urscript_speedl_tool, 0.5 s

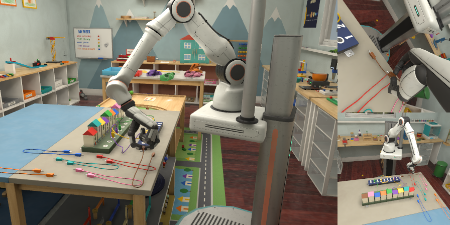R -107 507 1144, -10 96 -26, 99 12 7, 0, tips 24 55 154, 25 85 155, 9 62 90, -14 59 80, -31 59 73. Base. Camera 1338, 0 28 96, 100 -2 0

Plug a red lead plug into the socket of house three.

speedl(in_tool([-0.108, -0.082, 0.008, -0.13, -0.11, -1.02]), a=5)
rq_move(255)
set_thumb([0.000, 0.000, 0.000])
set_index([0.002, -0.002, -0.001])
set_middle([0.000, 0.002, -0.001])
set_ring([0.001, 0.003, 0.000])
set_little([-0.001, 0.002, -0.001])
set_base([0.000, 0.000, 0.000])
